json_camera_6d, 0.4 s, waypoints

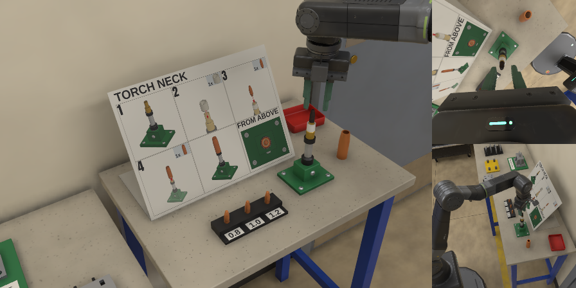R 221 -90 1011, 3 80 60, 97 14 -22, 30. Camera 1574, -3 -80 -60
{"arm": {"position": [0.221, -0.090, 1.011], "rotation": [0.261, -0.583, 0.769, 0.965, 0.136, -0.224], "gripper": 0.030}}

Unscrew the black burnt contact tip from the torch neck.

{"arm": {"position": [0.220, -0.063, 1.029], "rotation": [0.353, -0.567, 0.744, 0.935, 0.187, -0.302], "gripper": 0.030}}
